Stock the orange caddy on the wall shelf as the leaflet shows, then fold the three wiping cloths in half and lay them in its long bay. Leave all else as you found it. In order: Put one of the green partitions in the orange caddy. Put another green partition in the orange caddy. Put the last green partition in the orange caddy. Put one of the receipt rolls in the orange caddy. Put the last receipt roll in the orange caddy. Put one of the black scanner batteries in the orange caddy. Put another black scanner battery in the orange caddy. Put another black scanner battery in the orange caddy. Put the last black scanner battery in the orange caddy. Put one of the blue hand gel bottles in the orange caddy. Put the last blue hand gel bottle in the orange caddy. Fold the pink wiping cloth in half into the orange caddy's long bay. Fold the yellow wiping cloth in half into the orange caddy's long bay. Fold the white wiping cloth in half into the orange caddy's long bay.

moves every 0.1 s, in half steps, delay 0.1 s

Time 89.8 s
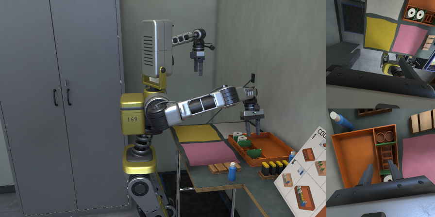C518 R614644567507596474403501476038e566580526 L548576639500600500510500400110e489542674

R534496423512506502496
R536498425512506502500
R536498425515504504495
R534496425515504504500
R534496423514504502496
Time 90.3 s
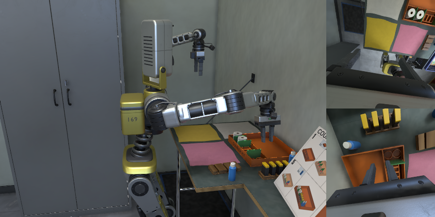C518 R623643546503599487402501481029e568581507 L548576639500600500510500400110e489542674

R534496425514506502500
R534498425512506502497
R530508423510504503500
R524522426508502503500
R516532441
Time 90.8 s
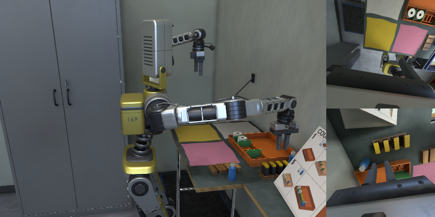C518 R632643526500600499401500485022e567584496 L548576639500600500510500400110e489542674

R509540458
R505538479
R501530494
R500516502
hold
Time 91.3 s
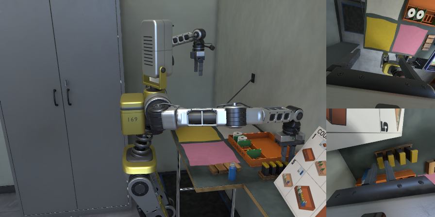C518 R634652518500600500401500485022e567590493 L548576639500600500510500400110e489542674

R500500500
hold
R500500500
R500504500
R500508500
R500514500
R500518500
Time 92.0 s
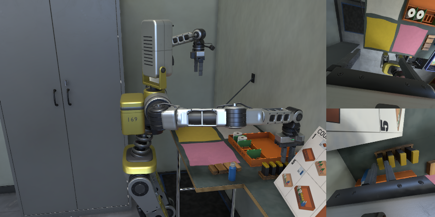C518 R634653518500600500401500485022e567591493 L548576639500600500510500400110e489542674

R500520500
R500520500
R500518500
R500512500
hold
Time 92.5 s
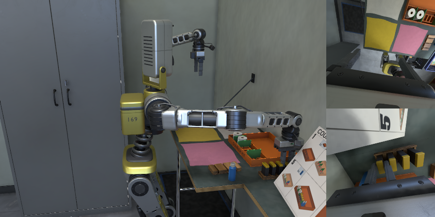C518 R634658518500600500401500485022e567593493 L548576639500600500510500400110e489542674

hold
R500500500
hold
R500500500500500500493
hold
R500500500500500500494
hold
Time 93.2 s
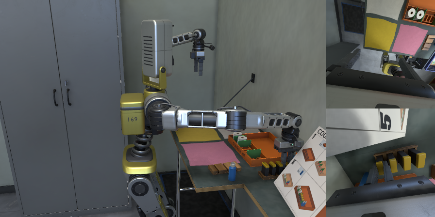C518 R634659518500600500401500485016e567593493 L548576639500600500510500400110e489542674

R500500500500500500494
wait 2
R500488500
R498476502
R497462508e498476500
R494452515e498468502
R490446532
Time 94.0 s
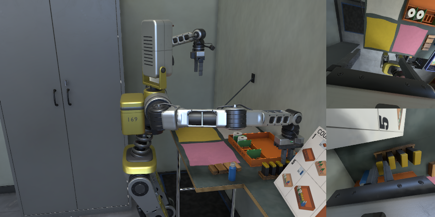C518 R634655519500600500401500485015e567591493 L548576639500600500510500400110e489542674

R484446549
R479450557500492500500
R477458558500482500500
R478472549500474500500
R479484541500468502500
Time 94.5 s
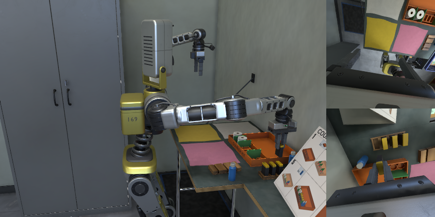C518 R629641531501600499402500479015e566583495 L548576639500600500510500400110e489542674

R480492535502466502500
R482496531502466500500
R484498528500466500500
R486498528500466500500
R484500528500466500500
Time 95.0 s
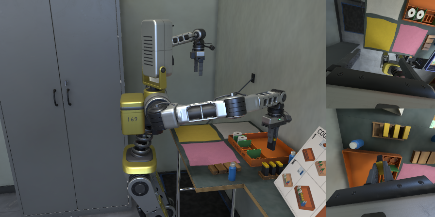C518 R624639540500600500413500450015e566581497 L548576639500600500510500400110e489542674

R484500528500466500500
R484500528500468500500
R484500528500468500500
R484498528500466500500
R484498528500466500500
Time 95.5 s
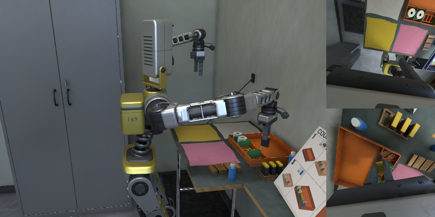C518 R620639548500600500433500426015e567581499 L548576639500600500510500400110e489542674

R484498528500466500500
R484498528500468500500e500492512
R484498528500468500500
R484498528500466500500
R484500528500466500500
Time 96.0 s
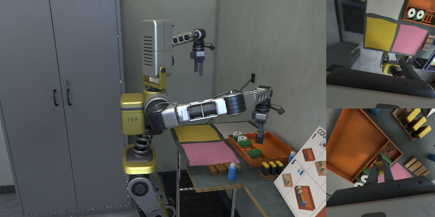C518 R615638556501600500460500408015e567580502 L548576639500600500510500400110e489543674

R483500526500466500500
R484498528500466500500
R482498529500468500500
R482500529500468500500
R483506526500468500500
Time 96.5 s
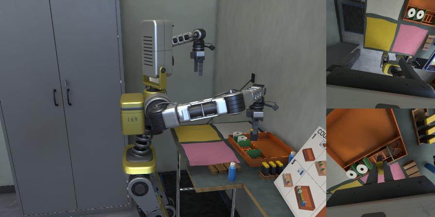C518 R610638563501600500491500400015e567580505 L548576639500600500510500400110e489543674

R487524524500470500500
R489542522500476500500
R493552511500486500500
R499552504
R500542500
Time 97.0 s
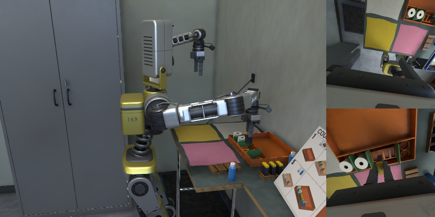C518 R607646569500600500515500401015e568584508 L548576639500600500510500400110e489543674

R500530500
R500516500
hold
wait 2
R500502500
R500506500
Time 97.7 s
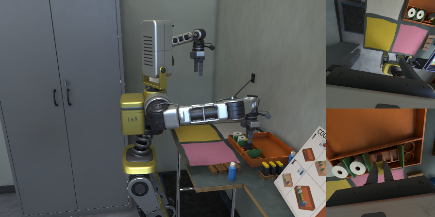C518 R607653569501600500515500401015e569588508 L548576639500600500510500400110e489543674

R500508500
R500508500
R500508500
R500508500
R500508500
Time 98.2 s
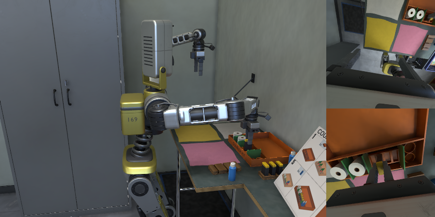C518 R607655569501600500515500401015e569589508 L548576639500600500510500400110e489543674

R500510500
R500500500
hold
hold
R500500500
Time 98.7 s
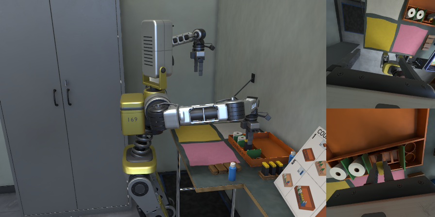C518 R607655569501600500515500401015e569589508 L548576639500600500510500400110e489543674

hold
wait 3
R498498502
hold
hold
R500500500
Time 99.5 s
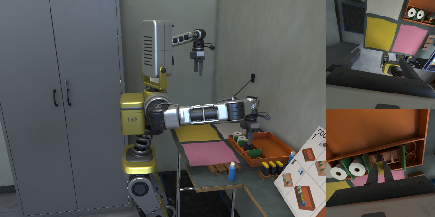C518 R607655570501600500514500401015e569589508 L548576639500600500510500400110e489543674

R500504500
R500508500
R500510500
R500510500
R500510500
R500510500
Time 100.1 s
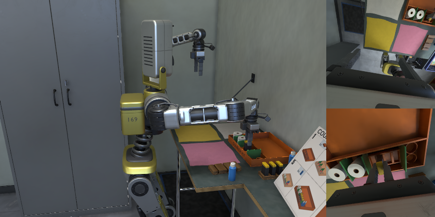C518 R607657570500600500515500401015e569590509 L548576639500600500510500400110e489543674

R500510500
R500510500
R500510500
hold
R500504498
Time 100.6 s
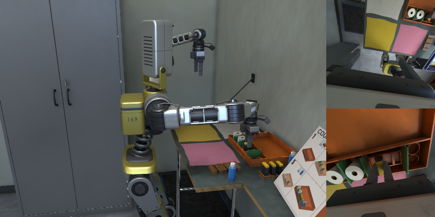C518 R607659570501600500514500401015e569591509 L548576639500600500510500400110e489543674

hold
hold
R500500500
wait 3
R500500500500500500510
R500500500500500500508
hold
hold
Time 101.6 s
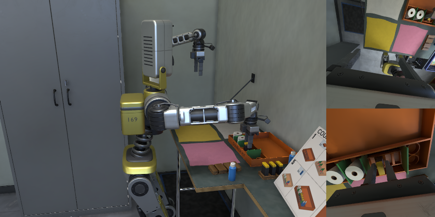C518 R607659570501600500515500401023e569591509 L548576639500600500510500400110e489543674

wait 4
R500492500
R500482500
R500468498
R499456496500500500503
R500448486
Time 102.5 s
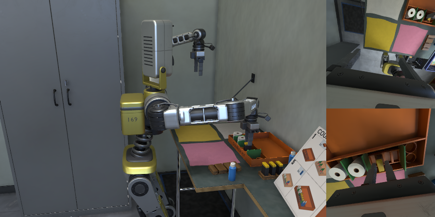C518 R607654569501600500515500401023e569590508 L548576639500600500510500400110e489543674

R500448468500500500503
R501466447
R499484434500500500504
R500494425
R500496425498500502504
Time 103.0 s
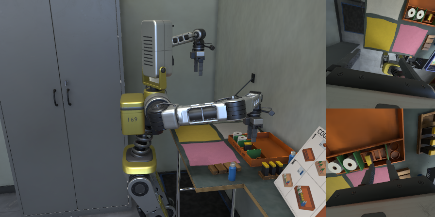C518 R607645557501600501515500401033e567584498 L548576639500600500510500400110e489543674

R500496425
R498494428500500500504
R498494428
R500496425500500500504e475494449
R500496425
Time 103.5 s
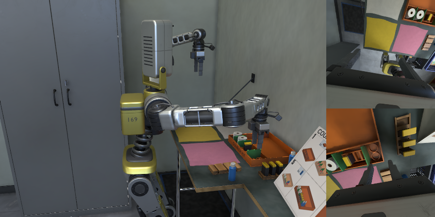C518 R607644537501600500515500401045e562584482 L548576639500600500510500400110e489543674

R500496427500500500504
R500500427
R505508431
R511532448498500502500
R518552467
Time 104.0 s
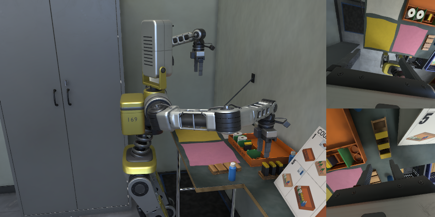C518 R608645518501600501515501401049e554585469 L548576639500600500510500400110e489543674

R516556484
R507550493
R502540500
R500528502
R500514500
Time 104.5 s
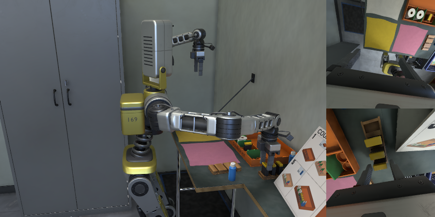C518 R610658515500600500515500401049e555591469 L548576639500600500510500400110e489543674

R500504500
hold
hold
R500500500500500500493
hold
R500500500500500500493
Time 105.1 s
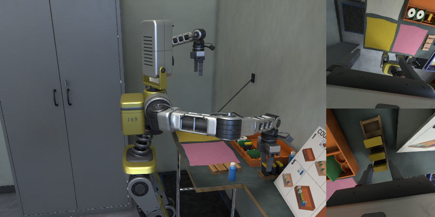C518 R610659515500600500515500401042e555591469 L548576639500600500510500400110e489543674

hold
R500500500500500500493
hold
R500500500500500500493
R500500500500500500504
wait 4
R500488500
R500476500
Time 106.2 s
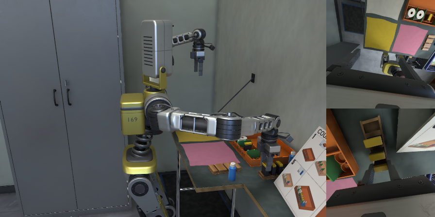C518 R610659514500600500515500401035e555591469 L548576639500600500510500400110e489543674

R500462500e496478499
R500450502
R499436506
R498430512500502500500
R497436523500514500500
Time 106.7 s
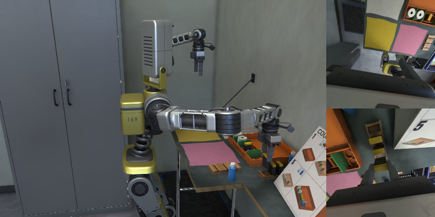C518 R610645515500600500515500401035e555586469 L548576639500600500510500400110e489543674

R498452531500526500500
R500472532500532500500
R500486532500532500500
R500494530500534500500
R498498531500534500500
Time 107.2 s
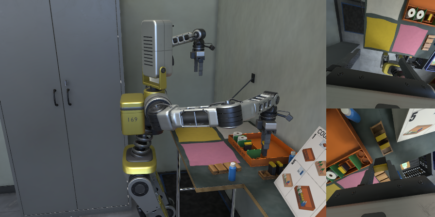C518 R610636523500600500490500401035e557581474 L548576639500600500510500400110e489543674

R498500531502534500500
R500500530502534500500e509490519
R500500528500534500500
R500498530500534500500
R500498530500534500500
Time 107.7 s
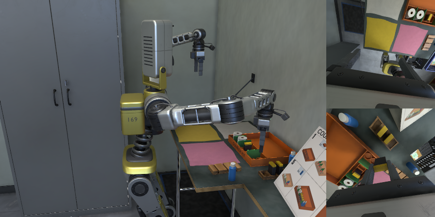C518 R609636531500600500458500409035e559580479 L548576639500600500510500400110e489543674

R500500530500534500500
R500500528500534500500
R500500528502534500500
R500500530502534500500
R500500530500534500500
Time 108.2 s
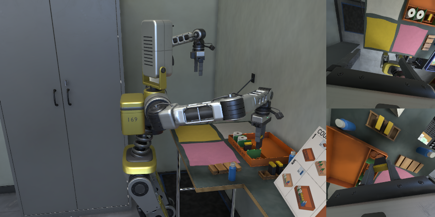C518 R609636539500600501431500427035e561579484 L548576639500600500510500400110e489543674

R498498531500534500500
R498498529500534500500
R500498528500534500500
R500500530500534500500
R500500530500534500500
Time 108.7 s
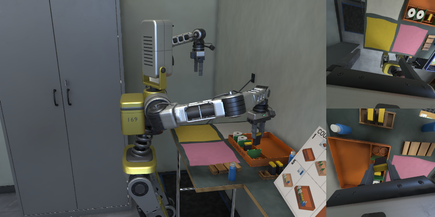C518 R609636548500600500412500453035e564578491 L548576639500600500510500400110e489543674

R500500530500534500500e503490526
R500504528500534500500
R498510529502532500500
R499536520502522500500
R500560512500512500500
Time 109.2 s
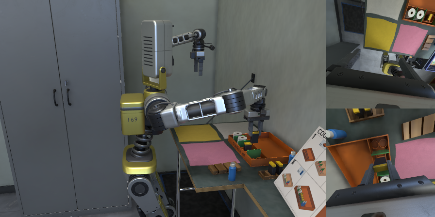C518 R609638555500600501402500482035e565577497 L548576639500600500510500400110e489543674

R501564504
R500554500
R500540500
R500528500
R500516500
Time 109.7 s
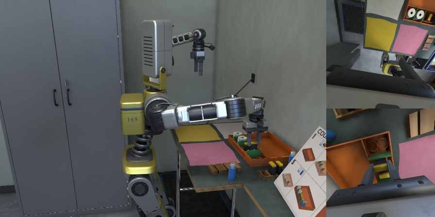C518 R609652556500600500401500485035e567583499 L548576639500600500510500400110e489543674

hold
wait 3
R498500502
hold
R498502500
R500504500
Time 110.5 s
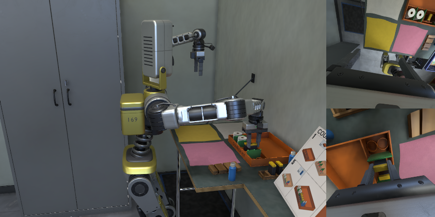C518 R609653557500600500401500485035e567584499 L548576639500600500510500400110e489543674

R500506500
R500508500
R500508500
R500508500
R500508500
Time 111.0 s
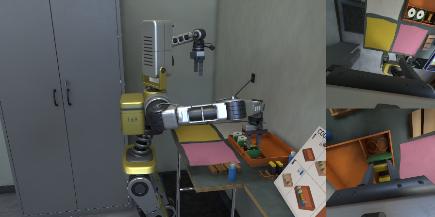C518 R609655557500600500401500485035e567585499 L548576639500600500510500400110e489543674

R500510500
R500508500
R500508500
R500508500
R500508500
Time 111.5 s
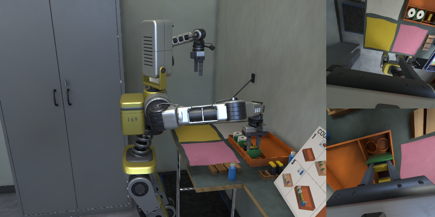C518 R609658556500600500401500485035e568587499 L548576639500600500510500400110e489543674

R500508500
R500506500
hold
hold
R500502500500502500510
hold
